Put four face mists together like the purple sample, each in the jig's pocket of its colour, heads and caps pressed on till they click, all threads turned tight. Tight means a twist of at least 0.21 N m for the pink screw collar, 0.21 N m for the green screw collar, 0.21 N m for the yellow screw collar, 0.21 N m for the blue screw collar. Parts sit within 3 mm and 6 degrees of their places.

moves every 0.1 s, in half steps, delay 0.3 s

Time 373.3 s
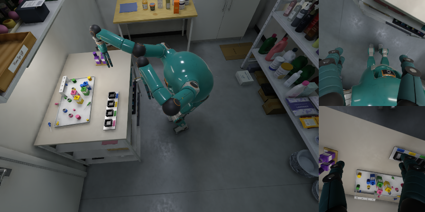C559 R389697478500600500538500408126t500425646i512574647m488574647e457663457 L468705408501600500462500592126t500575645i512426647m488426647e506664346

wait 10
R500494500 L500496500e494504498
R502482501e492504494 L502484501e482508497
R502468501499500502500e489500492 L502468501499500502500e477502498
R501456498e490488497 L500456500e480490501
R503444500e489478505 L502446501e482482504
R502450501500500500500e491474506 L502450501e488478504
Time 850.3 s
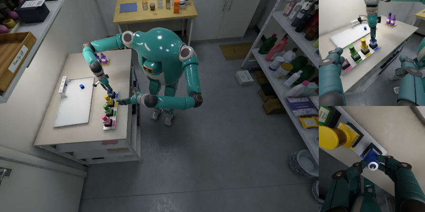C559 R387730431500600500420500560023t500480645i512519646m488520646e353684496 L438697389429547553563508577126t500575645i512426647m488426647e545698378

R500502503497396500500t500498499i500502500m500503500
R500500503498394499500m500501500
R499500502500394500500t500498500i500502500m500501500
R500500500499396502500t500498501
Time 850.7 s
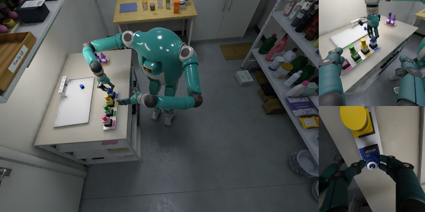C559 R387730431500600500401500486030t500477644i512523646m488525646e353683496 L438697389429547553563508577126t500575645i512426647m488426647e545698378

R500500500497396500500t500498501i500502500
R499500502498394499500t500498501
R497500500500394500500
R497500500499396502500
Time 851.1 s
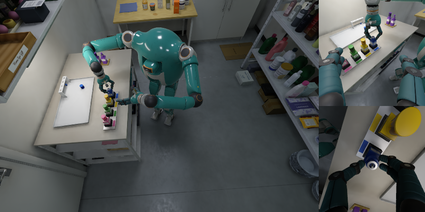C559 R387730431500600500433500426033t500475645i512524646m488525646e353683497 L438697389429547553563508577126t500575645i512426647m488426647e545698378

R500500500499396502500
R500498500497394500500
R498500499498394499500
R497500500500394500500e500494500
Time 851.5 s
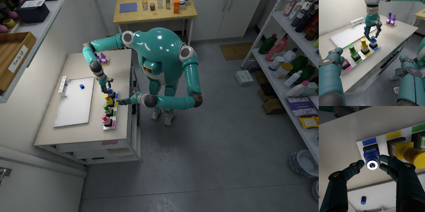C559 R386730431500600500506500400035t500474646i512525646m488525646e353684497 L438697389429547553563508577126t500575645i512426647m488426647e545698378

R500500500499396502500
R500500497499394502500
R500500497499394502500
R500500500498394499500
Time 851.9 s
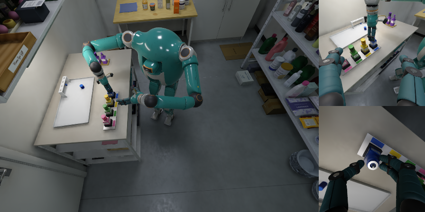C559 R386730431500600500581500442035t500474646i512525646m488525646e353683497 L438697389429547553563508577126t500575645i512426647m488426647e545698378

R500500500498394499500
R500500500499396502500
R501500498499394502500
R501500498499394502500
